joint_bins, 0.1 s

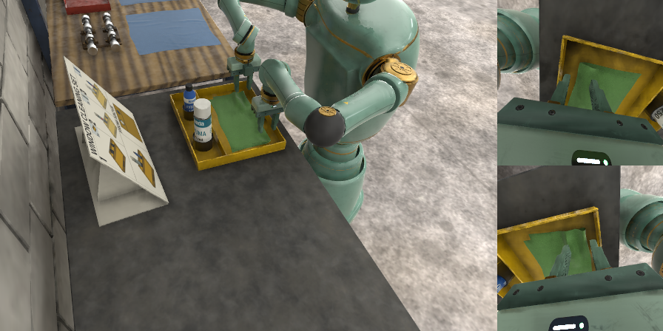R joints 105 45 -97 132 -124 102 -35, 383 -156 877, -1 0 -100, -100 -1 1, 37. L joints 108 27 -100 124 -121 98 -22, 384 70 876, 0 0 -100, 100 1 0, 37. Torso joints 230. Base. Camera 821 859 1686, -29 -60 -75, -93 37 7

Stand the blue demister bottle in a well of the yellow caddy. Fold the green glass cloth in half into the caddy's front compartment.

137 130 132 127 137 135 121 104 135 131 133 129 136 133 123 104 128 128 128 128
